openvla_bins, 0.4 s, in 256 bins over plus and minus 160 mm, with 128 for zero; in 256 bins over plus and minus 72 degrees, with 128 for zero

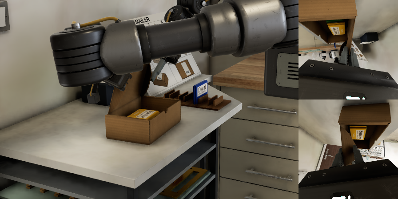R -6 -76 1509, -48 83 -28, 86 39 -31, 29. L -83 -40 1377, 24 31 92, -84 -41 36, 7. Camera 1403, -3 -96 -28

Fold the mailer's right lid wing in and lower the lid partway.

142 141 125 141 120 153 67 144 139 123 141 120 153 0
